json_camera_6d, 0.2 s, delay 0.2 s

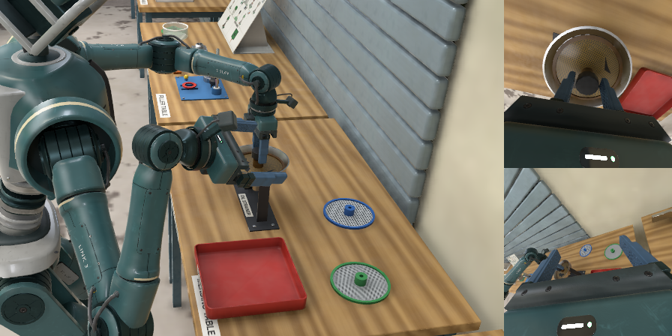R 20 -28 1040, 78 1 63, 41 75 -52, 110. L 19 -37 1571, -6 86 51, 27 51 -82, 46. Base. Camera 941, 6 -86 -52
{"right": {"position": [0.020, -0.028, 1.040], "rotation": [0.479, -0.664, -0.575, 0.411, 0.748, -0.521], "gripper": 0.110}, "left": {"position": [0.019, -0.037, 1.571], "rotation": [0.960, -0.089, 0.265, 0.273, 0.508, -0.817], "gripper": 0.046}, "base": [0.000, 0.000, 0.000]}

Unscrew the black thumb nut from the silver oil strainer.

{"right": {"position": [0.020, -0.028, 1.040], "rotation": [0.479, -0.664, -0.575, 0.411, 0.748, -0.521], "gripper": 0.110}, "left": {"position": [0.019, -0.037, 1.571], "rotation": [0.352, -0.461, 0.814, 0.934, 0.227, -0.275], "gripper": 0.026}, "base": [0.000, 0.000, 0.000]}
